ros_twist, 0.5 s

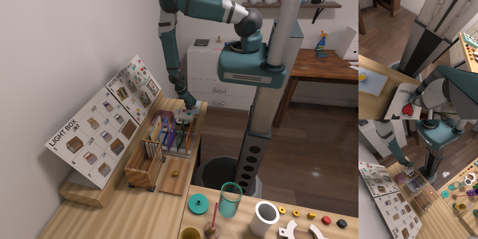R 328 22 125, 26 -19 -95, -95 14 -29, 0, tips 15 41 124, 17 51 125, 7 44 63. Base. Camera 39 922 849, 28 -71 -65, -94 -33 -5

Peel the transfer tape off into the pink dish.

twist: {linear: {x: 0.001, y: -0.001, z: 0.016}, angular: {x: 0.00, y: 0.00, z: 0.00}}
gripper: {position: 0.001}
thumb: {thumb_x: 0.000, thumb_y: 0.000, thumb_z: 0.000}
index: {index_x: 0.000, index_y: 0.000, index_z: 0.000}
middle: {middle_x: 0.000, middle_y: 0.000, middle_z: 0.000}
cmd_vel: {linear: {x: 0.000, y: 0.000}, angular: {z: 0.000}}
